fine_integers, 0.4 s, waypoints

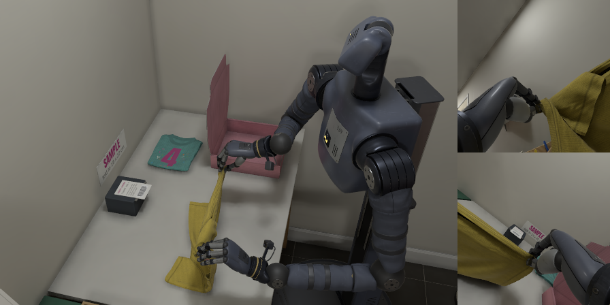R 416 -191 183, 48 -17 -86, 82 -27 51, 0, tips 16 39 125, 22 53 127, 9 51 126, -13 47 122, -28 49 109. L 542 158 189, 92 -31 -24, -23 8 -97, 0, tips 17 -40 124, 22 -53 126, 7 -51 126, -13 -47 122, -28 -49 109. Base. Camera 639 1026 1264, -15 -76 -63, -98 19 0
41587,-19114,18260,21738,15620,4199,0,1602,3879,12489,2241,5312,12652,852,5121,12627,-1253,4725,12187,-2793,4879,10943,54188,15777,18884,-11904,16502,-12872,0,1667,-4040,12380,2208,-5335,12641,668,-5084,12573,-1258,-4728,12193,-2813,-4922,10874,0,0,0

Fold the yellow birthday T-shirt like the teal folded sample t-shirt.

37535,-17887,13804,21665,15862,4194,0,2073,8191,9993,1790,2528,11250,457,3780,11896,-1253,4719,12188,-2784,4876,10943,49148,17626,13907,-13093,17762,-11577,59,2065,-7881,10108,1866,-2831,11357,483,-3921,11853,-1258,-4723,12194,-2799,-4911,10869,-17,0,0
